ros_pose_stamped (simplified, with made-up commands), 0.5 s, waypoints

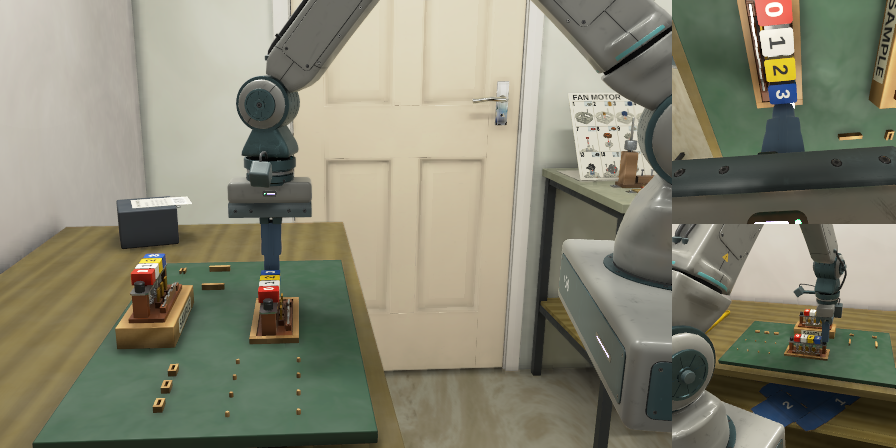R 568 -60 76, 1 0 -100, 98 21 1, 0. Base. Camera 347 778 354, 15 -96 -25, -99 -15 0
pose: {position: {x: 0.5682, y: -0.0600, z: 0.0757}, orientation: {x: 0.629, y: 0.778, z: 0.003, w: 0.004}}
gripper: {position: 0.0000}
base: {forward: 0.0000, left: 0.0000, turn_left: 0.000}

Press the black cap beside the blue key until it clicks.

pose: {position: {x: 0.5665, y: -0.0491, z: 0.0882}, orientation: {x: 0.629, y: 0.777, z: -0.001, w: -0.001}}
